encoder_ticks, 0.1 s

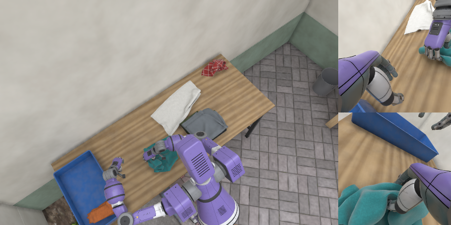R joints 80 7 -71 85 53 -61 -1, 469 159 57, 0 0 -100, 34 94 0, 21, tips 19 29 125, 21 65 126, 4 64 125, -13 64 121. L joints 91 77 -62 96 100 -61 -26, 511 356 204, -1 0 -100, -77 64 1, 41, tips 15 -19 124, 21 -75 126, 4 -75 125, -12 -75 122. Torso joints 426. Base. Camera -87 275 1983, 37 -22 -90, -59 -80 -5
2955,2132,1239,3019,2650,1355,2035,21,19,29,125,21,65,126,4,64,125,-13,64,121,3088,2922,1345,3136,3185,1354,1757,41,15,-19,124,21,-75,126,4,-75,125,-12,-75,122,426,0,0,2048

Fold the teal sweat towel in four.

2956,2132,1239,3020,2650,1354,2036,25,17,26,124,21,66,126,4,65,125,-13,66,121,3088,2923,1345,3136,3185,1354,1757,41,15,-19,124,21,-75,126,4,-75,125,-12,-76,121,426,0,0,2048
